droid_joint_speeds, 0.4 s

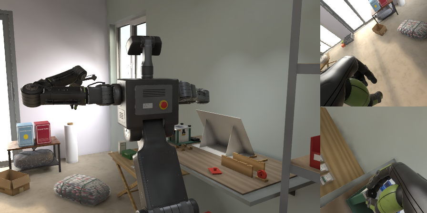R joints 72 57 -83 93 42 -83 96, 543 -392 147, 1 1 -100, 58 -82 -1, 15, tips 14 32 124, 24 60 125, 6 64 125, -10 43 56, -22 42 51. L joints 86 88 -56 144 78 -97 71, 330 329 352, 0 0 -100, -94 -34 0, 9, tips 15 -29 124, 15 -64 125, 7 -44 74, -10 -40 66, -22 -39 60. Torso joints 466. Base. Camera -1271 533 571, 90 -42 -14, -42 -91 0

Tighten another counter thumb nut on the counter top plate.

[0.00, 0.01, 0.00, 0.02, 0.00, -0.01, 0.01, 1.00, -0.010, -0.004, 0.004, 0.000, 0.000, 0.000, 0.000, 0.000, 0.000, 0.000, 0.000, 0.000, 0.000, 0.000, 0.000, 0.00, 0.02, 0.00, 0.01, 0.01, 0.01, 0.00, 0.90, 0.000, 0.000, 0.000, 0.000, 0.000, 0.000, 0.000, 0.000, 0.000, 0.000, 0.000, 0.000, 0.000, 0.000, 0.000, 0.000, 0.000, 0.000, 0.000]
